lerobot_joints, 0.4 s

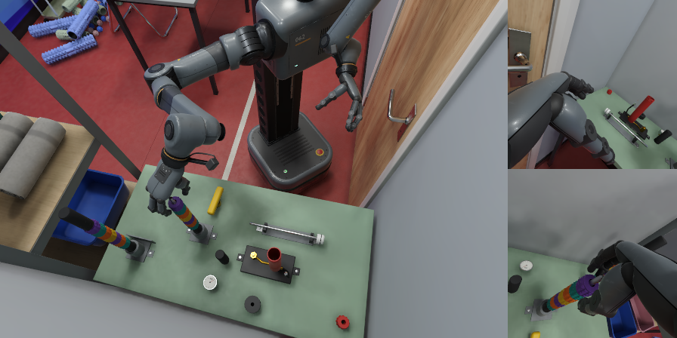R joints -26 86 43 109 54 -101 71, 406 -638 320, -2 -5 -100, 30 -95 4, 50, tips 16 14 124, 27 79 125, 6 80 125, -13 42 59. L joints 151 35 -113 144 -146 59 33, 380 -99 265, 24 -83 -50, -97 -26 -3, 96, tips 17 13 122, 29 -106 124, 6 -107 125, -18 -107 121. Torso joints 582. Base. Camera 787 -549 1051, -43 16 -89, 49 87 -8
{"right_j1.pos": -26.1, "right_j2.pos": 85.6, "right_j3.pos": 43.3, "right_j4.pos": 109.0, "right_j5.pos": 54.0, "right_j6.pos": -100.6, "right_j7.pos": 71.4, "right_grip.pos": 52, "right_thumb_x.pos": 16.5, "right_thumb_y.pos": 13.8, "right_thumb_z.pos": 123.6, "right_index_x.pos": 26.5, "right_index_y.pos": 79.5, "right_index_z.pos": 124.9, "right_middle_x.pos": 5.6, "right_middle_y.pos": 80.5, "right_middle_z.pos": 124.9, "right_ring_x.pos": -13.4, "right_ring_y.pos": 42.0, "right_ring_z.pos": 59.3, "left_j1.pos": 150.7, "left_j2.pos": 35.1, "left_j3.pos": -112.5, "left_j4.pos": 143.7, "left_j5.pos": -146.1, "left_j6.pos": 58.7, "left_j7.pos": 32.8, "left_grip.pos": 100, "left_thumb_x.pos": 16.8, "left_thumb_y.pos": 12.6, "left_thumb_z.pos": 122.0, "left_index_x.pos": 29.1, "left_index_y.pos": -105.9, "left_index_z.pos": 123.5, "left_middle_x.pos": 5.6, "left_middle_y.pos": -106.9, "left_middle_z.pos": 124.6, "left_ring_x.pos": -18.0, "left_ring_y.pos": -107.0, "left_ring_z.pos": 121.0, "t1.pos": 581.7, "forward.pos": 0.0, "left.pos": 0.0, "turn_left.pos": 0.0}

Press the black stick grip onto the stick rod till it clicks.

{"right_j1.pos": -26.4, "right_j2.pos": 84.4, "right_j3.pos": 44.4, "right_j4.pos": 109.7, "right_j5.pos": 53.4, "right_j6.pos": -100.6, "right_j7.pos": 70.5, "right_grip.pos": 60, "right_thumb_x.pos": 16.4, "right_thumb_y.pos": 9.4, "right_thumb_z.pos": 123.5, "right_index_x.pos": 26.9, "right_index_y.pos": 83.6, "right_index_z.pos": 124.8, "right_middle_x.pos": 5.6, "right_middle_y.pos": 83.5, "right_middle_z.pos": 124.8, "right_ring_x.pos": -13.4, "right_ring_y.pos": 40.8, "right_ring_z.pos": 65.8, "left_j1.pos": 150.7, "left_j2.pos": 35.1, "left_j3.pos": -112.5, "left_j4.pos": 143.8, "left_j5.pos": -146.0, "left_j6.pos": 58.7, "left_j7.pos": 32.8, "left_grip.pos": 100, "left_thumb_x.pos": 16.8, "left_thumb_y.pos": 12.6, "left_thumb_z.pos": 122.0, "left_index_x.pos": 29.1, "left_index_y.pos": -105.9, "left_index_z.pos": 123.5, "left_middle_x.pos": 5.6, "left_middle_y.pos": -106.9, "left_middle_z.pos": 124.6, "left_ring_x.pos": -18.0, "left_ring_y.pos": -107.0, "left_ring_z.pos": 121.0, "t1.pos": 581.6, "forward.pos": 0.0, "left.pos": 0.0, "turn_left.pos": 0.0}
